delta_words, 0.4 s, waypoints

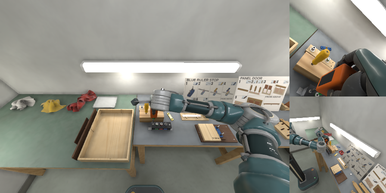R 50 464 356, 3 100 2, 0 -2 100, 36, tips 15 20 124, 21 70 125, 5 72 125, -12 68 122, -28 68 109. Base. Head 0 45. Camera 712, 0 71 71, 100 0 0

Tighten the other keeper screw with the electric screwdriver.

R right 1 down 6 near 1 tipaway 0 close 15t502535488i499481494m500489497r501494498l500500500 B500500500
